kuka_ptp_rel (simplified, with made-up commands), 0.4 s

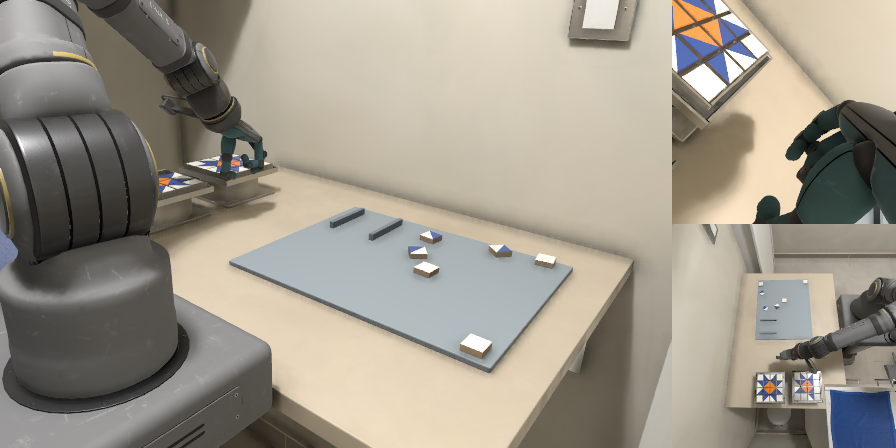R joints -80 36 -49 104 3 23 42, 477 272 79, 0 0 -100, 100 -2 0, 21, tips 14 16 91, 14 63 91, 5 36 62. Torso joints 572. Base. Camera -130 -400 346, 74 57 -36, 62 -78 3

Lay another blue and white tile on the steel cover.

PTP_REL {A1 18.11, A2 -4.77, A3 7.56, A4 3.04, A5 1.00, A6 -5.67, A7 -12.64}
GRIP(21.1)
